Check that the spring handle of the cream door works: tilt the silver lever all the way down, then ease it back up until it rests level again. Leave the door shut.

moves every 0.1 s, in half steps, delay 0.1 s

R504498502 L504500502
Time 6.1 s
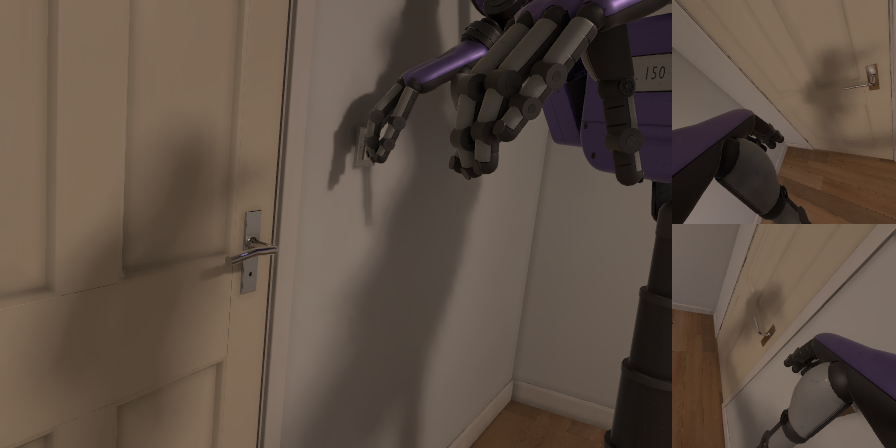C510 R550515566500600500403500477168t526481716i537682718m507683719r478684713l451681680e596366672 L563506424500600500597500522168t526518716i537318718m507317719r478316713l451319680e679488359

L496508512502502505500
L484524526501506514500
L472540539501508523500
L463548548501510528500
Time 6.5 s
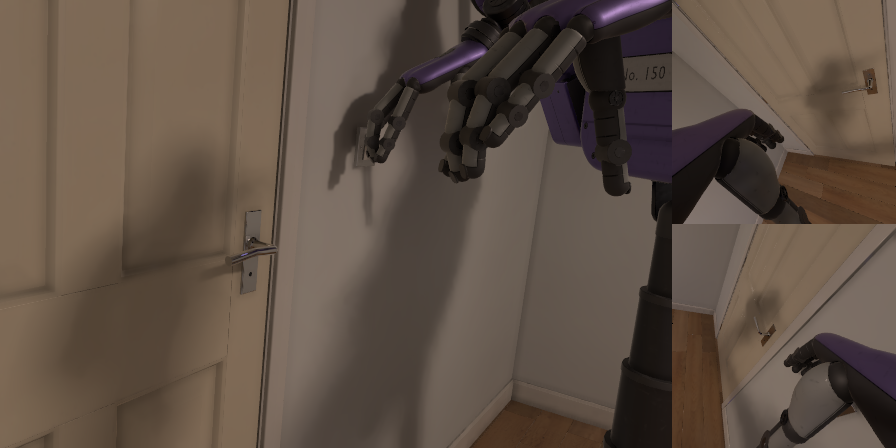C510 R550515566500600500403500477168t526481716i537682718m507683719r478684713l451681680e596366672 L559511428492600500598508519168t526519716i537318718m507317719r478316713l451319680e682491359

L456556553503512533500
L451560558503512536500
L449564561505512537500
L446562562505514537500
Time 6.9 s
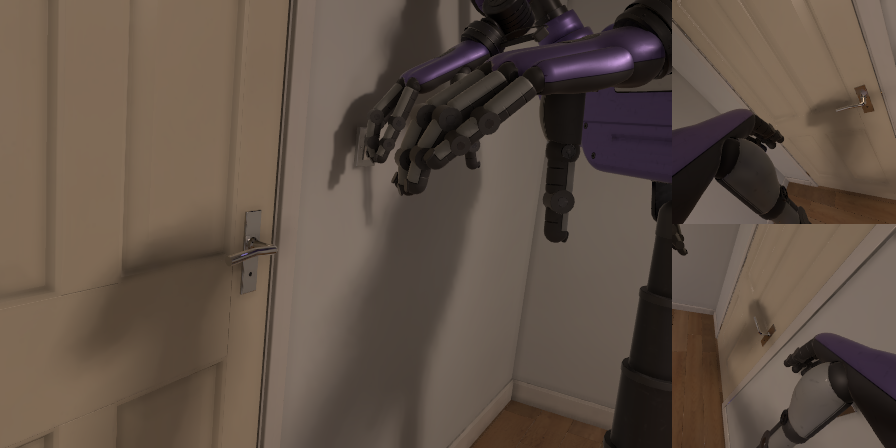C510 R550515566500600500403500477168t526481716i537682718m507683719r478684713l451681680e596366672 L546523440469595503595530511168t526519716i537318718m507317719r478316713l451319680e687501360

L444562563504514539500
L442562562504514539500
R503500499 L440562561505512537500
L438562560505512537500e490616553
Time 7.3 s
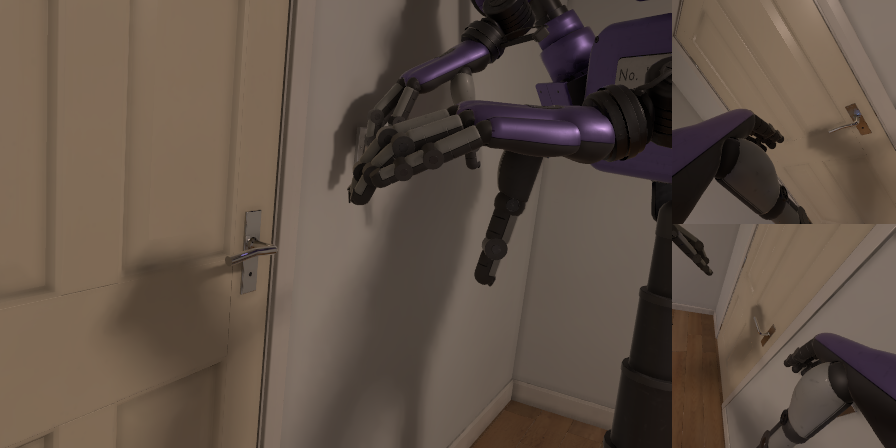C510 R550515566500600500403500477168t526481716i537682718m507683719r478684713l451681680e596366672 L531535453447584508584553502168t526519716i537317718m507317719r478316713l451319680e689518366

L436560561505514537500e487622566
L434558560503514536500e486634581
L435556558504512534500e483638595
L438552553505510532500e480628601
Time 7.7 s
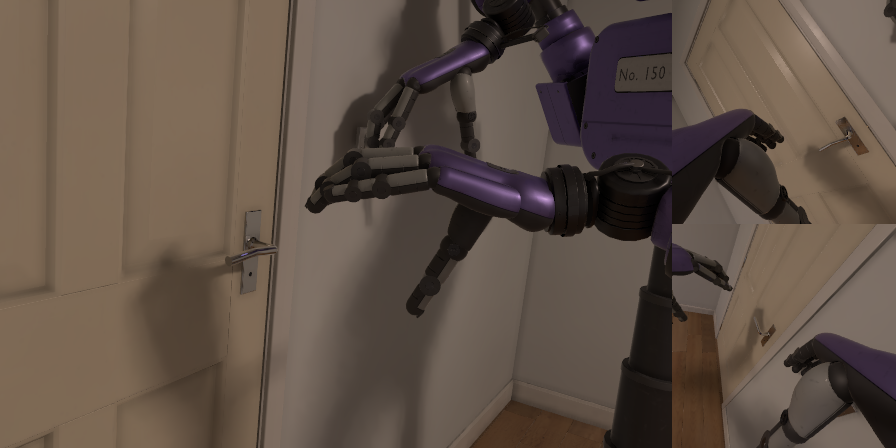C510 R550515566500600500403500477168t526481716i537682718m507683719r478684713l451681680e596366672 L516546467429569517569572495168t526519716i537317718m507317719r478316713l451319680e689542380

L441548550504508531500e479620607
L447542544504506527500
L451538542503506524500
L452534538504506522500
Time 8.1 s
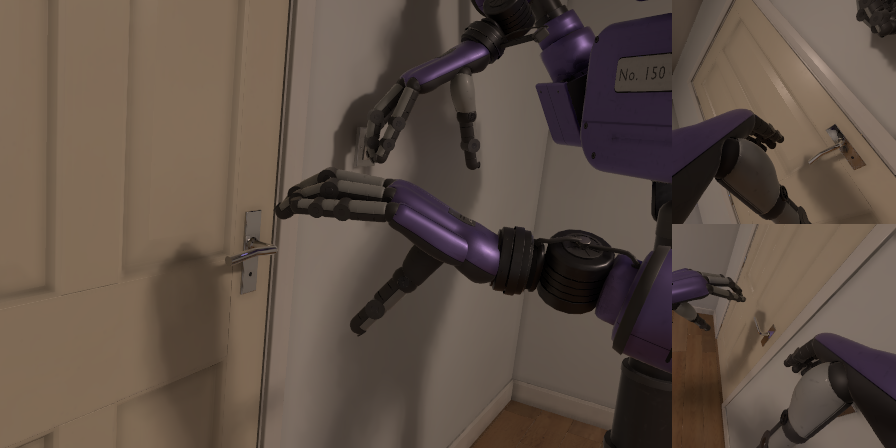C510 R550515566500600500403500477168t526481716i537682718m507683719r478684713l451681680e596366672 L503554477419553524553585491168t526519716i537317718m507317719r478316713l451319680e687564400

L454534535505504521500
L455532533503504520500
L454532535503502520500
L447534540504502518500e445558650
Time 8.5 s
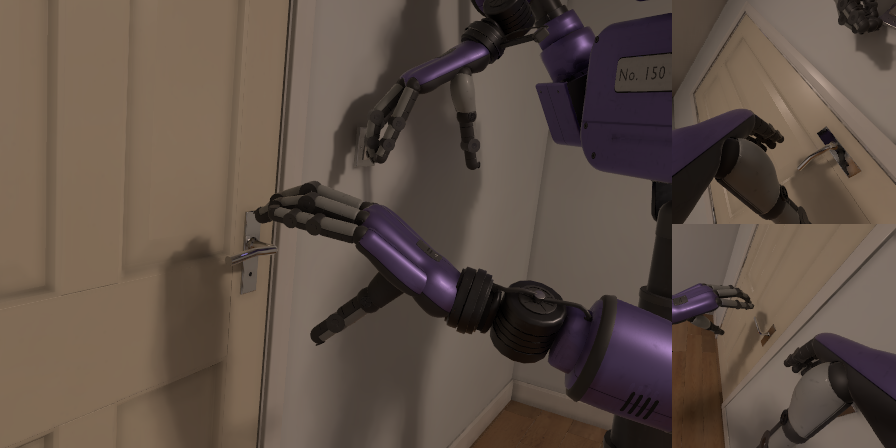C510 R550515566500600500403500478168t526481716i537682718m507683719r478684713l451681680e596366672 L492560484413539530538592490168t526519716i537317718m507317719r478316713l451319680e684581427

L441542546502502517500e428536630
L440540545503502515500e421518610
L446542541502500508500
L458540532503498504500
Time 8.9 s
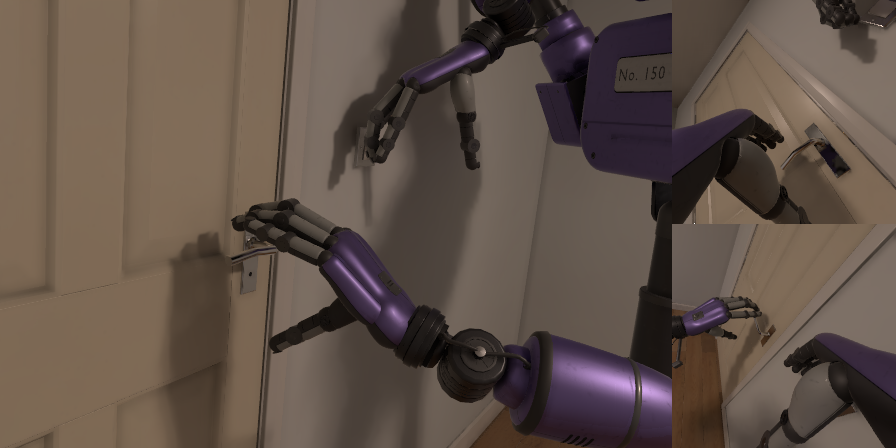C510 R550515566500600500403500478168t526481716i537682718m507683719r478684713l451681680e596366672 L479568494410527534525596490168t526519716i537317718m507317719r478316713l451319680e672587451

L471542525
L487542516504498493500
L498538512510498490500
L509534514517500484500
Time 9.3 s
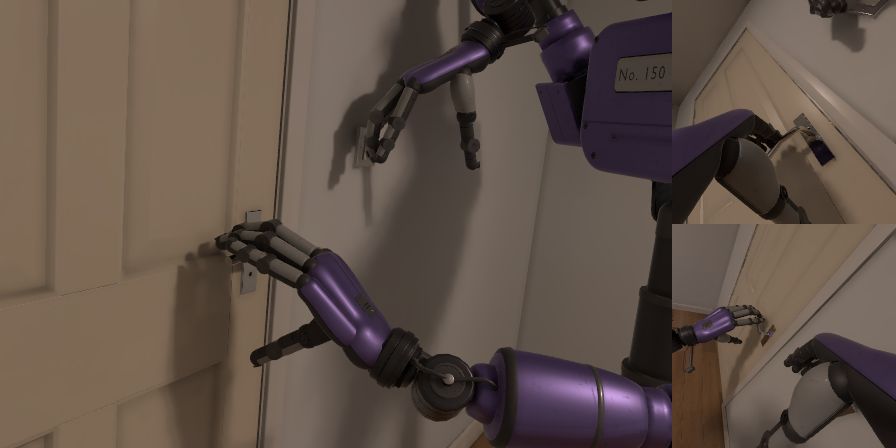C510 R550515566500600500403500477168t526481716i537682718m507683719r478684713l451681680e596366672 L475577498410526535526596495168t526519716i537313717m507317719r478316713l451319680e668587460

L513536518522500480500
L514536521525498479500i500507503
L516536525525498479500i500509503
L517532527524500481500i500511504
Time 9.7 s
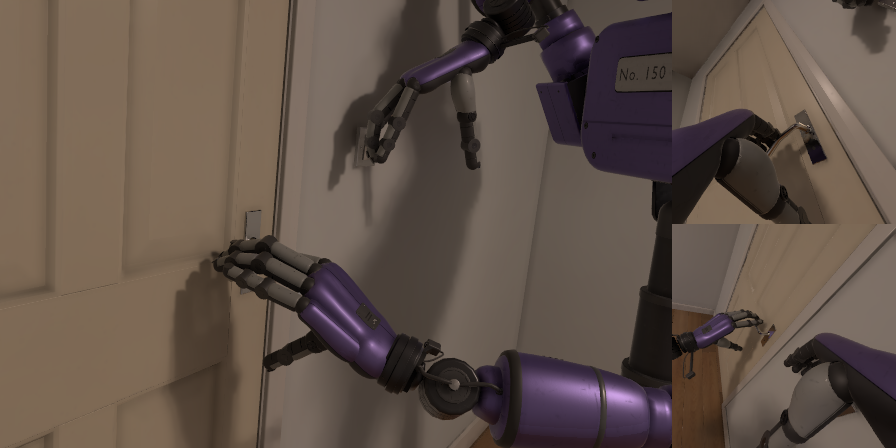C510 R550515566500600500403500477168t526481716i537682718m507683719r478684713l451681680e596366672 L478582502414531540539591513168t526519716i537311716m507317719r478316713l451319680e673589464

L518532530524500481500i500512504
L519532533524500481500i501512504
L521528534524500481500i501514505
L521524534523500483500i500516506
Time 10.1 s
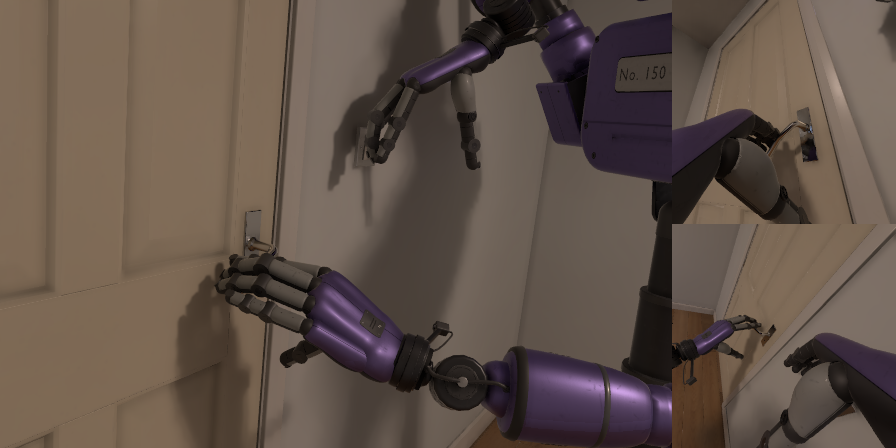C510 R550515566500600500403500477168t526481716i537682718m507683719r478684713l451681680e596366672 L481586508418532547550581531168t526519716i537310715m507317719r478316713l451319680e678591469

L519522533520502484500i500518506
R502498501 L518522530514502487500i500521507
L519526528508502489500i500523508
L515528526505502491500i500526509
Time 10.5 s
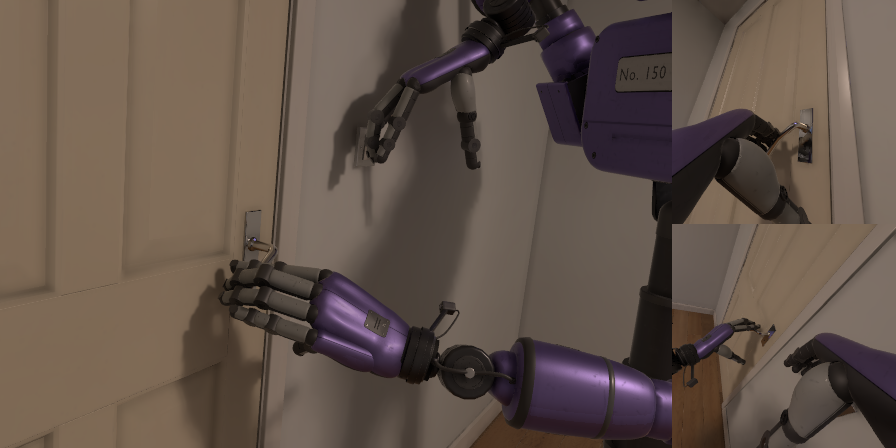C510 R550515566500600500403500477168t526481716i537682718m507683719r478684713l451681680e596366672 L484586512420532551556571542168t526519716i537306714m507317719r478316713l451319680e680592472

Li500530510
Li499534511
Li499537511
Li499539511
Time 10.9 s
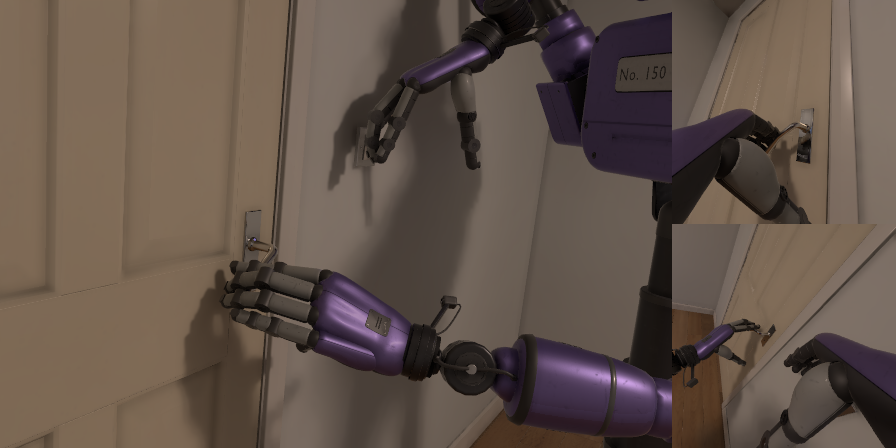C510 R550515566500600500403500477168t526481716i537682718m507683719r478684713l451681680e596366672 L484585512421532552557569544168t526519716i537306714m507317719r478316713l451319680e681592472

L508528515491502500500i500540511
L504528509487502502500i500540511
L500524504482502504500i500539510
L498520499478502507500
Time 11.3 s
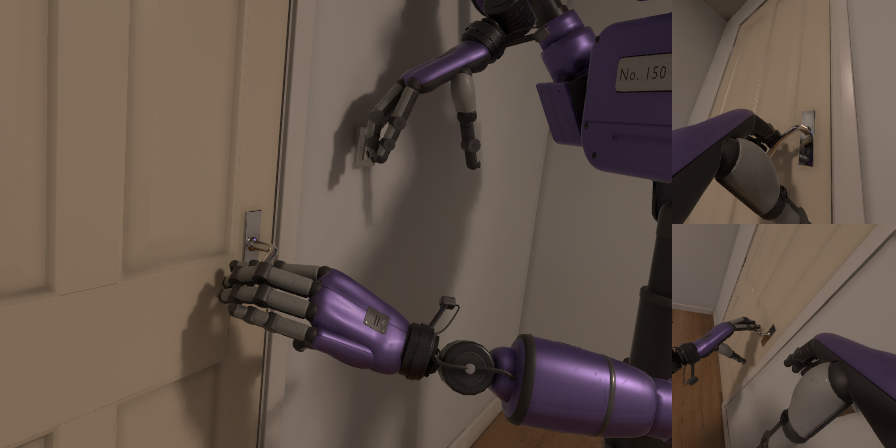C510 R550515566500600500403500477168t526481716i537682718m507683719r478684713l451681680e596366672 L483584510420532550555573541168t526519716i537318718m507317719r478316713l451319680e679591470

L494516494477502508500i500532507
L492514494476502510500
L494512494475502509500i501523505
L494514494475500509500i501517503
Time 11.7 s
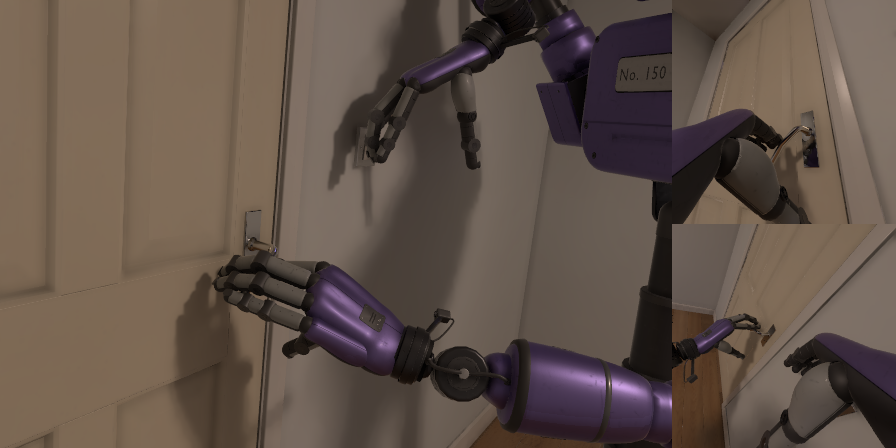C510 R550515566500600500403500477168t526481716i537682718m507683719r478684713l451681680e596366672 L480582506417532546548583529167t526519716i536333723m507317719r478316713l451319680e676590466

L494512494476500510500i501513502
L492506494476502510500i500507501
L491500491476502510500i500502501
L492500489476500510500i501500500
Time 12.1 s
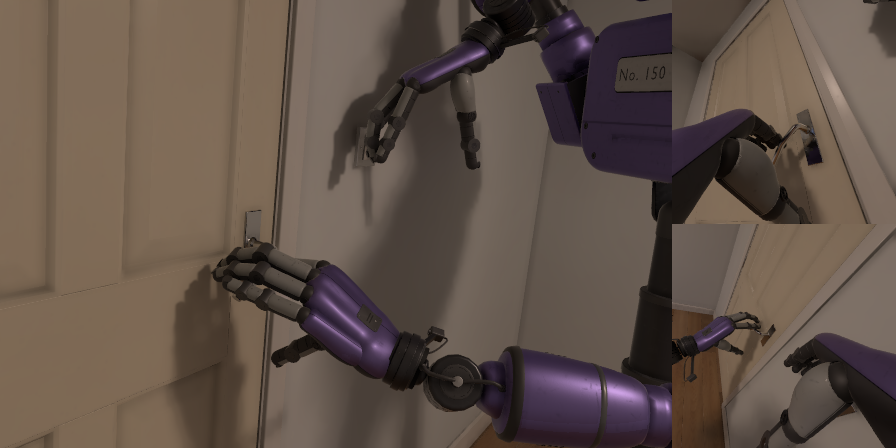C510 R550515566500600500403500477168t526481716i537682718m507683719r478684713l451681680e596366672 L478582503414530541540590516168t526519716i536332722m507317719r478316713l451319680e673589464

L492500489477500508500i501499500
L491498491477500508500i501499500
L491496491477500508500i501499500
L491494491477500508500i501501500
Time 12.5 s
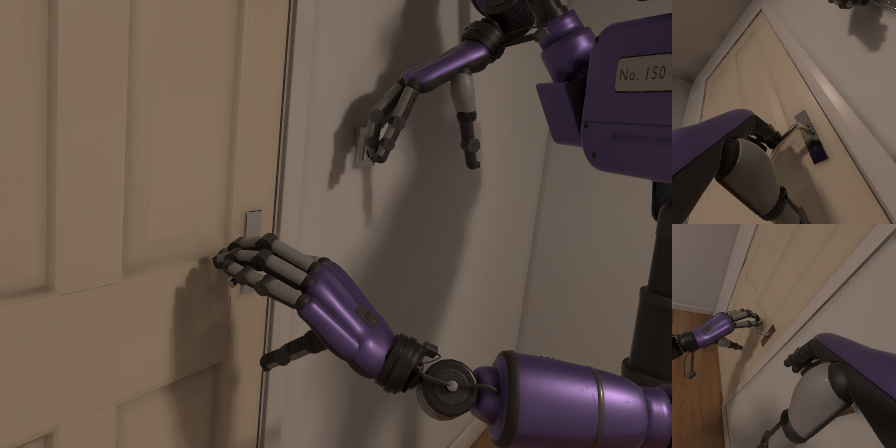C510 R550515566500600500403500477168t526481716i537682718m507683719r478684713l451681680e596366672 L476580499411528536531595503168t526519716i536321720m507317719r478316713l451319680e670588462

L493494492478502507500e464486483
L494496494481502506500i501502501e466486484
L495492497487500502500i502500500
L498484499i502498500
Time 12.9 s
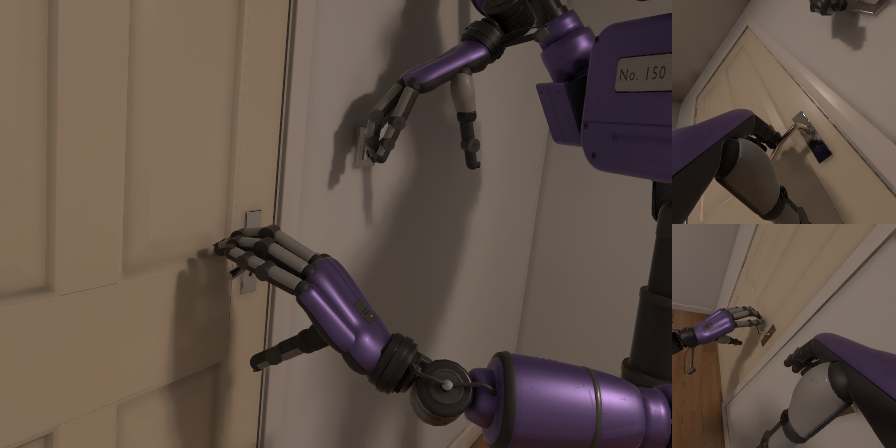C510 R550515566500600500403500477168t526481716i537682718m507683719r478684713l451681680e596366672 L474577497410526534525597493168t526519716i537319719m507317719r478316713l451319680e667587460

L506470497
L516460491496500498500i501503501
L539460478i500501500
L561468462i499496499
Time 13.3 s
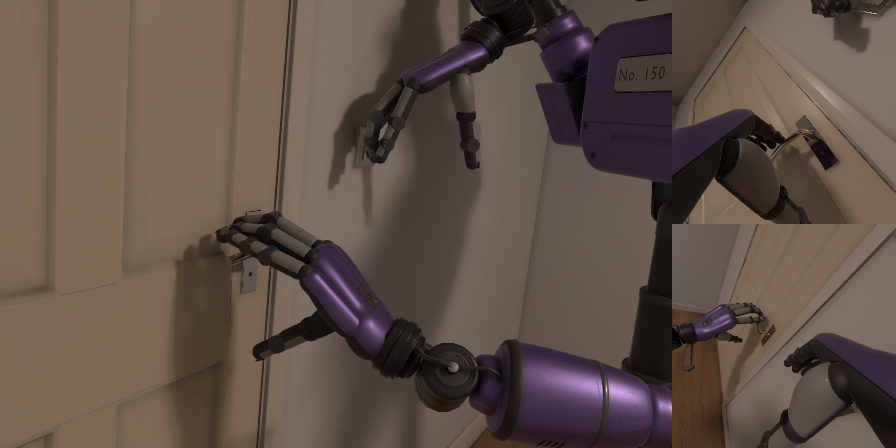C510 R550515566500600500403500477168t526481716i537682718m507683719r478684713l451681680e596366672 L478570495410528533527596491168t526519716i538323720m507317719r478316713l451319680e671587453

L577480453
L579486449i499494498
L575494454
L567496459
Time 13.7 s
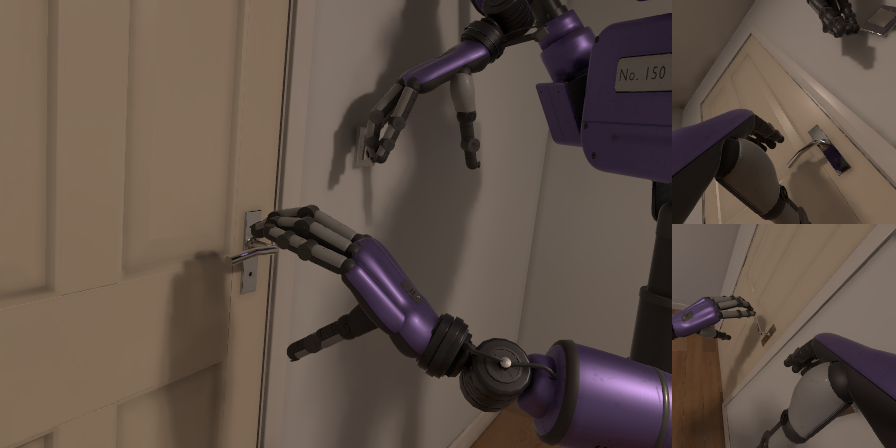C510 R550515566500600500403500477168t526481716i537682718m507683719r478684713l451681680e596366672 L492567486410529532527596491168t526519716i537317718m507317719r478316713l451319680e683587445

L557498465
L548498469
L534498479
hold
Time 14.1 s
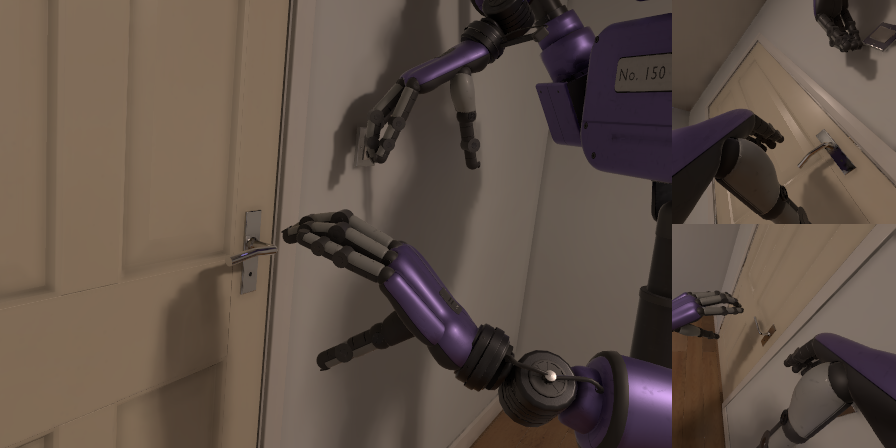C510 R550515566500600500403500477168t526481716i537682718m507683719r478684713l451681680e596366672 L504567479410528533526596491168t526519716i537317718m507317719r478316713l451319680e697587438

L503498499
hold
hold
hold
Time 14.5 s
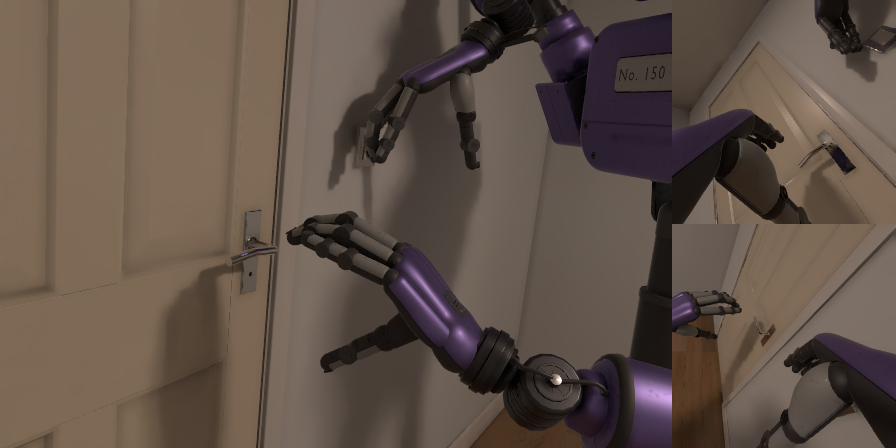C510 R550515566500600500403500477168t526481716i537682718m507683719r478684713l451681680e596366672 L504567479410528533526596491168t526519716i537317718m507317719r478316713l451319680e697587439

hold
L505496498
hold
hold
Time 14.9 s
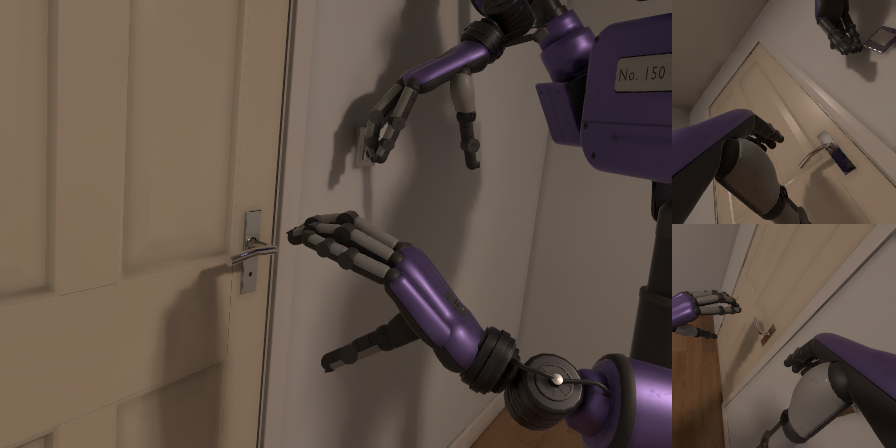C510 R550515567500600500403500477168t526481716i537682718m507683719r478684713l451681680e596366672 L504567479410528533526596491168t526519716i537317718m507317719r478316713l451319680e697587438

hold
hold
hold
hold
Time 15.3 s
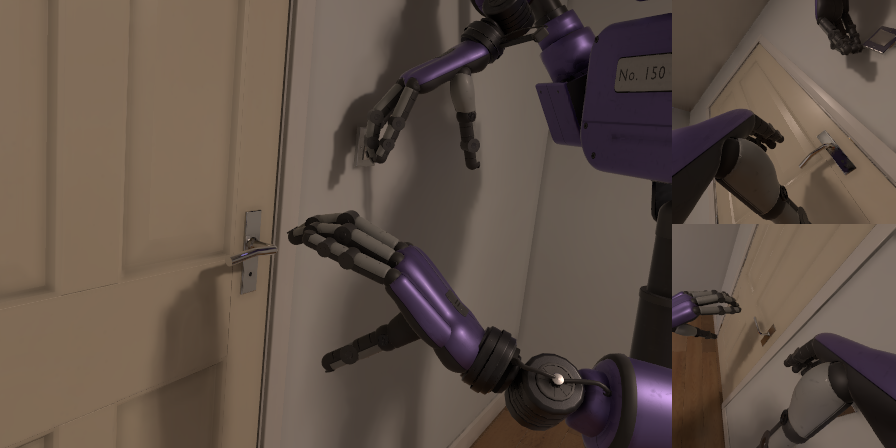C510 R550515566500600500403500477168t526481716i537682718m507683719r478684713l451681680e596366672 L504567479410528533526596491168t526519716i537317718m507317719r478316713l451319680e697587438

hold
hold
hold
hold
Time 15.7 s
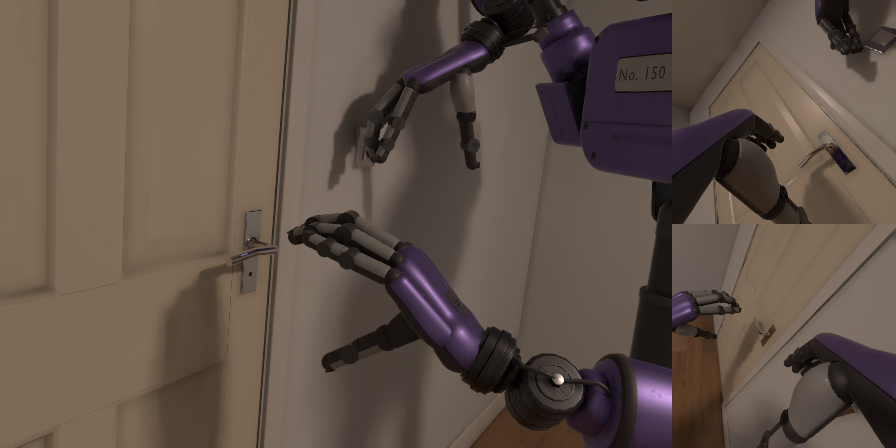C510 R550515566500600500403500477168t526481716i537682718m507683719r478684713l451681680e596366672 L504567479410528533526596491168t526519716i537317718m507317719r478316713l451319680e697587438

hold
hold
hold
hold
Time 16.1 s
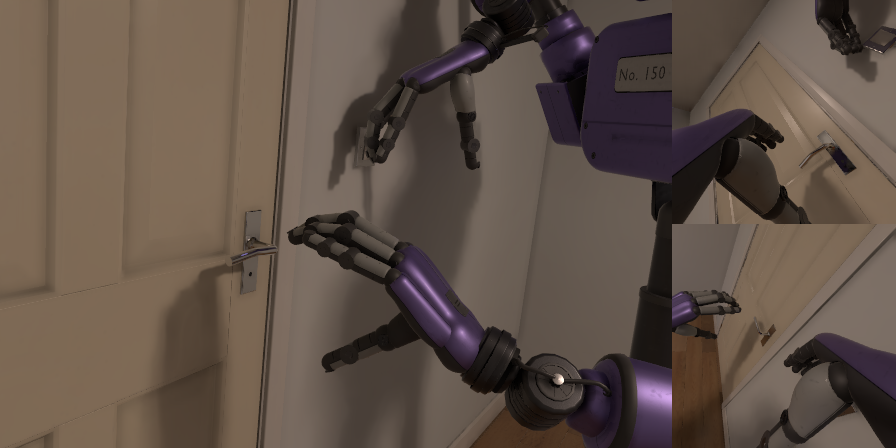C510 R550515566500600500403500477168t526481716i537682718m507683719r478684713l451681680e596366672 L504567479410528533526596491168t526519716i537317718m507317719r478316713l451319680e697587438

hold
hold
hold
hold
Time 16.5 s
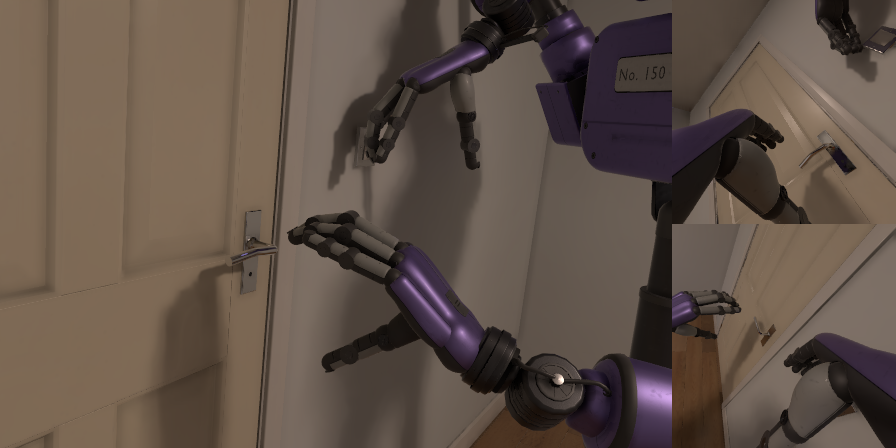C510 R550515566500600500403500477168t526481716i537682718m507683719r478684713l451681680e596366672 L504567479410528533526596491168t526519716i537317718m507317719r478316713l451319680e697587438

done
